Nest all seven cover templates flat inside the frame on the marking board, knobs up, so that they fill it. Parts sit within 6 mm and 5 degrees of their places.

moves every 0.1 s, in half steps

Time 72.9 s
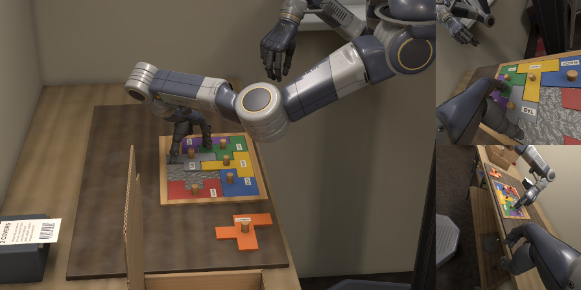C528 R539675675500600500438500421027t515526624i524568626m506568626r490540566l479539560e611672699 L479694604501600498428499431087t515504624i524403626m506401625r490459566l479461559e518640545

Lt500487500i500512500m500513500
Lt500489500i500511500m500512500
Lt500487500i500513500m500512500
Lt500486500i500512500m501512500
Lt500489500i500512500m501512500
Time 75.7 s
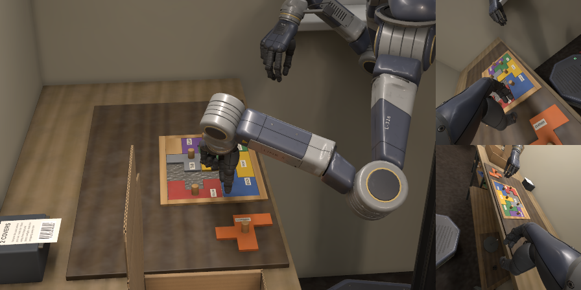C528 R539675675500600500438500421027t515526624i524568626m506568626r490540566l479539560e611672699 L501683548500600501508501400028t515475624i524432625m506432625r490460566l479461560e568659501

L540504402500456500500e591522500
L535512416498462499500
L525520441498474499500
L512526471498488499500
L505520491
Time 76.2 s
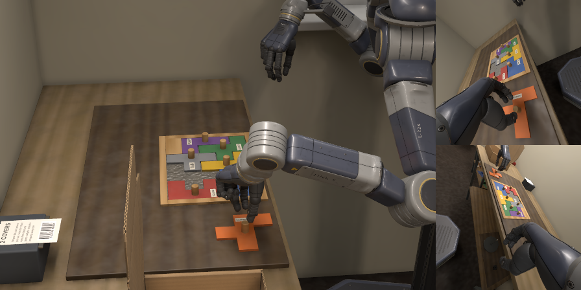C528 R540675675500600500438500421027t515526624i524568626m506568626r490540566l479539560e611672699 L509687529500600501537501407028t515475624i524432625m506432625r490460566l479461560e586664503

L501510498
hold
hold
L503498500
L503504500t500496500i500505500m500505500
L502514501
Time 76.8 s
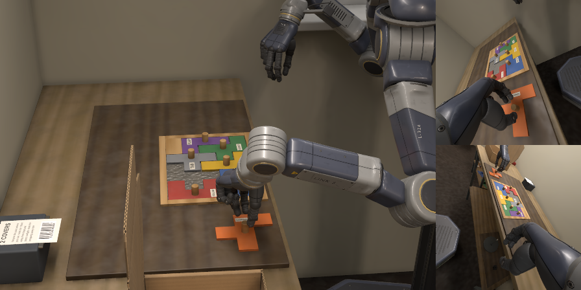C528 R539675675500600500438500421027t515526624i524568626m506568626r490540566l479539560e611672699 L509689528500600500537500407026t515474624i524433625m506433625r490460566l479461560e586664504

L500522500t500496500i500505500m500505500
L500524500t500496500i500505500m500505500
L502518501i500505500m500505500
L503510500t500497500i500505500m500505500
Lt500496500i500505500m500505500
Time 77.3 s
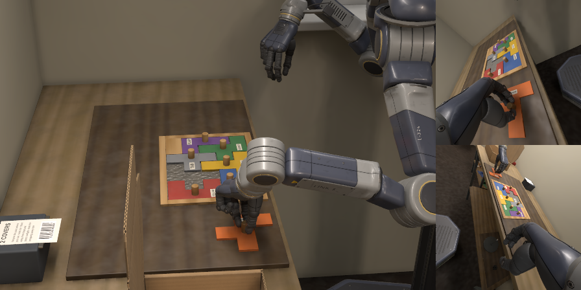C528 R539675675500600500438500421027t515526624i524568626m506568626r490540566l479539560e611672699 L509694528500600500536500407012t515468624i524441625m506441625r490460566l479461560e587666506

Li500505500m500505500
Lt500498499i500501499m500501499
Lt500493497i499502498m500502498r500499498l500500498
Lt501489497i499503498m499503498r500500497
L502498501502498501500t501491497l501500497
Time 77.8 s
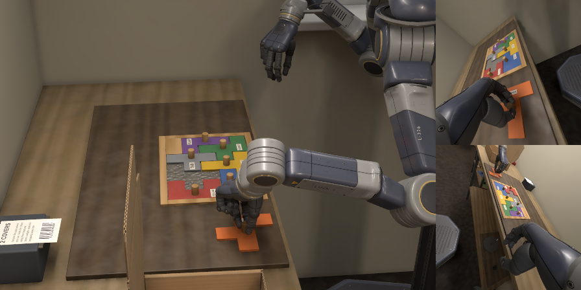C528 R539675675500600500438500421027t515526624i524568626m506568626r490540566l479539560e611672699 L509694528500600500536500407009t515467624i524443625m506443625r490460564l479461558e587666506

L502488501t501492498i499505499r500500497
L502472501m500504498r500500497l501499497
L498454509499494502500r500500497e492486484
L490438525500480500500t500492498r500500497l500500498e488486486
L479444547500462500500r500500497l500500498e486500499
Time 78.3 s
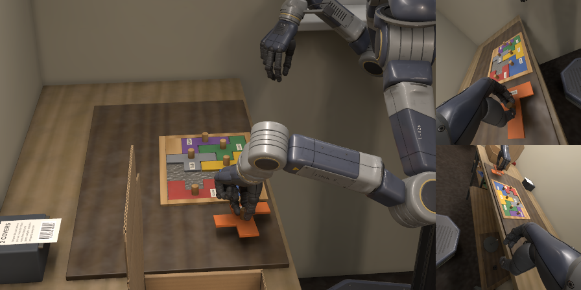C528 R539675675500600500438500421027t515526624i524568626m506568626r490540566l479539560e611672699 L508685531500600500544501410008t516466624i524443625m506443625r491460560l479460554e586664504

L469470567500446500500e485518519
L463490580500436500500r499499498l500499498e484528533
L461496583500430500500
L462498585500430500500
L462498585502430501500r500498499l500499499
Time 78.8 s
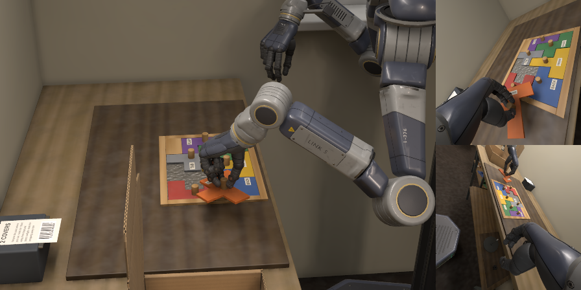C528 R539675675500600500438500421027t515526624i524568626m506568626r490540566l479539560e611672699 L497681551500600499586499449008t515466624i524443625m506443625r490459557l478459552e579670511

L461498583502430501500
L461500583500432500500
L461500581500432500500
L461498581502430501500e388482553
L465502574500436503500
